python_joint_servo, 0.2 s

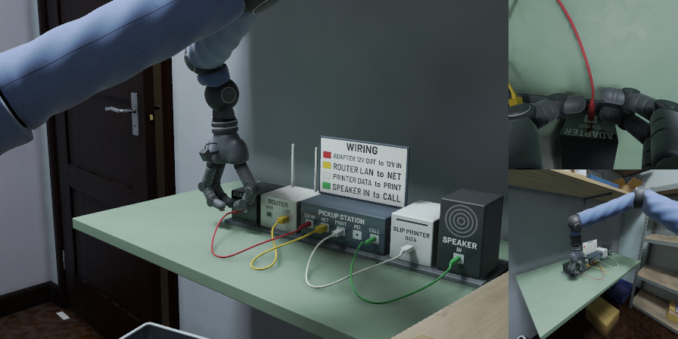R joints 120 19 -118 104 -69 19 68, 757 -47 52, 5 -6 -100, -23 97 -7, 19, tips 0 -22 158, 15 20 160, -15 20 160. Torso joints 542. Base. Camera -67 -1240 474, 58 78 -22, 80 -60 0
arm.servo_j([2.088, 0.338, -2.067, 1.813, -1.212, 0.332, 1.183])
arm.gripper.move(0.019)
arm.move_thumb(0.000, -0.022, 0.158)
arm.move_index(0.015, 0.020, 0.160)
arm.move_middle(-0.015, 0.020, 0.160)
torso.move(0.542)
base.move(0.000, 0.000, 0.000)

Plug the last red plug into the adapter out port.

arm.servo_j([2.072, 0.327, -2.072, 1.790, -1.215, 0.338, 1.175])
